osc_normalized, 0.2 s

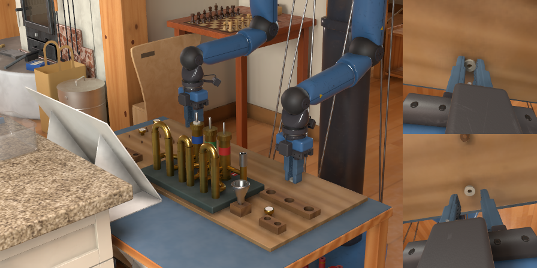R 373 -221 54, 0 0 -100, -1 -100 0, 35. L 391 223 24, 0 0 -100, 1 -100 0, 18. Base. Camera 1668 1336 829, -60 -71 -37, -75 66 -3

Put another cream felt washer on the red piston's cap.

[0.000, 0.000, 0.000, 0.000, 0.000, 0.000, 0.27, 0.003, -0.001, 0.011, 0.000, 0.000, 0.000, 0.72, 0.000, 0.000, 0.000]
